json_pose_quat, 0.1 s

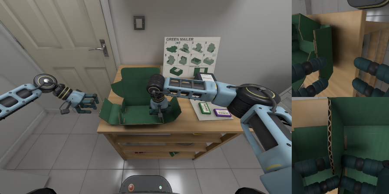R 451 -84 30, 6 -21 -98, 0 98 -21, 0, tips 19 -7 108, 19 7 108, -19 7 108, -19 -7 108. L 445 265 74, 1 -63 -78, -1 78 -63, 36, tips 19 26 110, 19 -26 110, -19 -26 110, -19 26 110. Base. Head 0 47. Camera 133 2 501, 68 0 -73, 0 -100 0
{"right": {"position": [0.451, -0.084, 0.030], "rotation": [0.031, -0.005, 0.994, -0.104], "gripper": 0.000, "thumb": [0.019, -0.007, 0.108], "index": [0.019, 0.007, 0.108], "middle": [-0.019, 0.007, 0.108], "ring": [-0.019, -0.007, 0.108]}, "left": {"position": [0.445, 0.265, 0.074], "rotation": [0.005, -0.008, 0.942, -0.335], "gripper": 0.036, "thumb": [0.019, 0.026, 0.110], "index": [0.019, -0.026, 0.110], "middle": [-0.019, -0.026, 0.110], "ring": [-0.019, 0.026, 0.110]}, "base": [0.000, 0.000, 0.000], "head": [-0.002, 0.821]}

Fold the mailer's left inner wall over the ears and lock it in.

{"right": {"rotation": [0.031, -0.005, 0.994, -0.105], "thumb": [0.019, -0.001, 0.104], "index": [0.019, -0.002, 0.101], "middle": [-0.019, -0.001, 0.101], "ring": [-0.019, 0.002, 0.101]}, "left": {"position": [0.445, 0.267, 0.059], "rotation": [0.004, -0.007, 0.943, -0.332], "thumb": [0.019, 0.027, 0.110], "index": [0.019, -0.027, 0.110], "ring": [-0.019, 0.026, 0.111]}, "head": [0.001, 0.820]}
